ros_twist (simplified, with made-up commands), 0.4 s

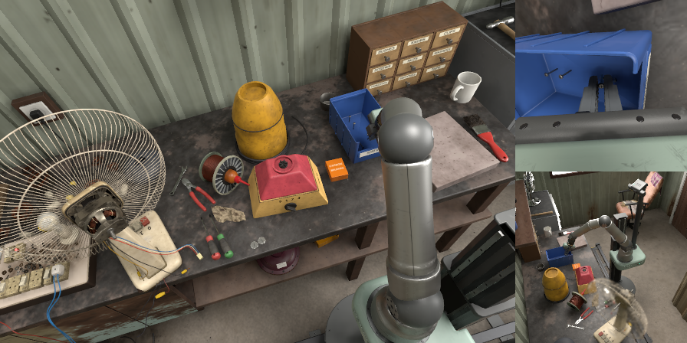R -154 -554 70, -1 -43 -90, 2 90 -43, 8. Camera 332 111 975, -5 -59 -81, -96 26 -13

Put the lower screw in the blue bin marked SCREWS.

twist: {linear: {x: -0.001, y: -0.002, z: -0.055}, angular: {x: 0.00, y: 0.00, z: 0.00}}
gripper: {position: 0.020}
